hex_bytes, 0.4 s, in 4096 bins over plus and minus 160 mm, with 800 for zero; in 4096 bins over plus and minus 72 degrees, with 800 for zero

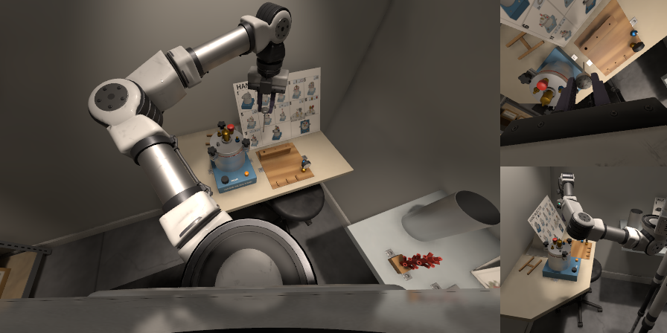R 52 348 485, 0 100 1, 98 0 -22, 27. Base. Head -1 55. Camera 626, 0 82 57, 100 0 0

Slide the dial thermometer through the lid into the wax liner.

5CD4C658780A7F7800FED800800800800800
